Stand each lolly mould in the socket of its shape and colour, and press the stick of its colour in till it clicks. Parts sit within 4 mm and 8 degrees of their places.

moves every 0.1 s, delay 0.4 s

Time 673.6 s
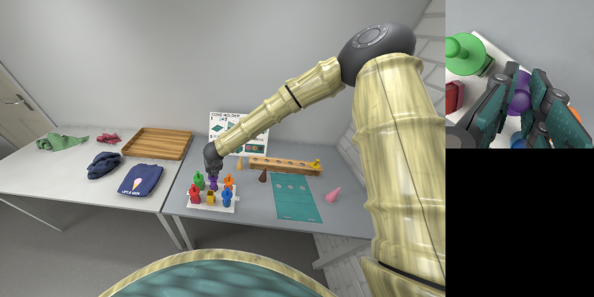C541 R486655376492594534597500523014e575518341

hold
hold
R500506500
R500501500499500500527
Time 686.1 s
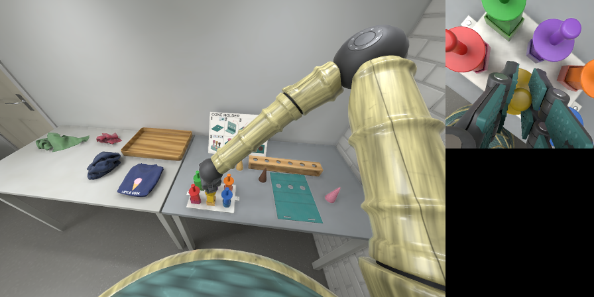C541 R483657355491594533597500526015e574519342

hold
hold
R500505499
R500501499498500500527
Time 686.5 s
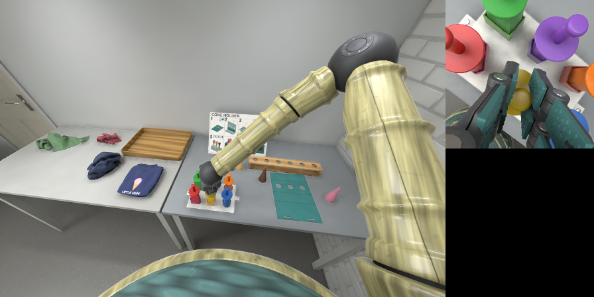C541 R483660356491593534596500526015e573522344

R500500500
hold
hold
R500498499
R500490499
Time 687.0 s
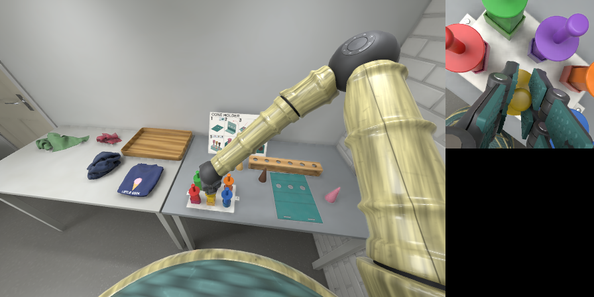C541 R483660355491594534596500526015e573521343

R501480499500500500528
R502466497e510475484
R503457494e513469479
R507457487e516468476
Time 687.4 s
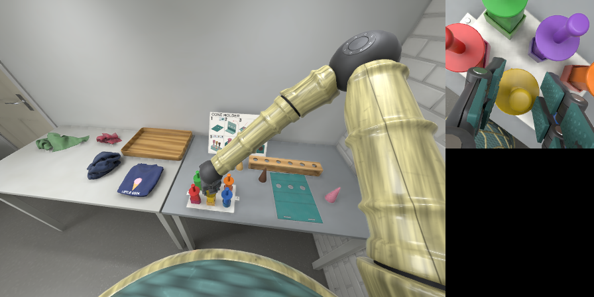C541 R483660355491594533596500526042e574521343

R511463479e517472476
R511474480e515479480
R508484485e510487487
R504494492e505495494
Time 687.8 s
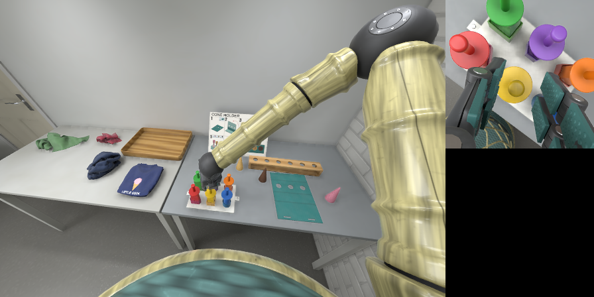C541 R484647354491594533597500526042e578511336

R501498498e501498498
Re499500500
hold
hold
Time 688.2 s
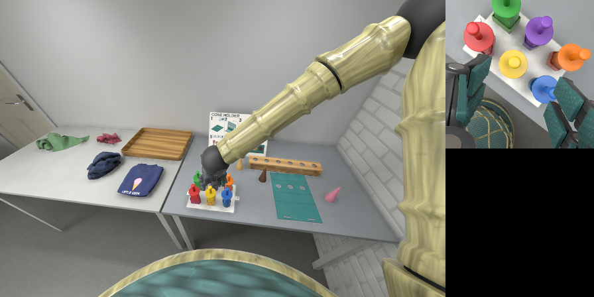C541 R488634346490594533596501526070e584501328

hold
hold
hold
hold
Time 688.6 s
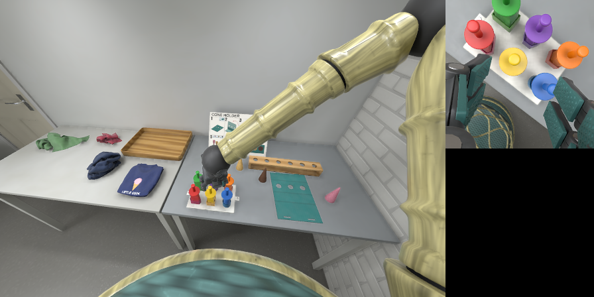C541 R489634345491594533597500526070e585500327

hold
hold
hold
hold
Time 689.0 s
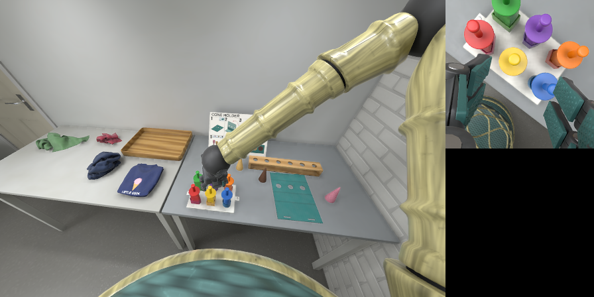C541 R489634345491594533596500526070e585500327

hold
hold
hold
hold
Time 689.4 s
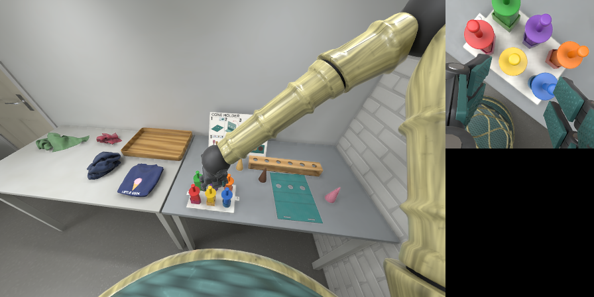C541 R489634345491594533596500526070e585500327

done
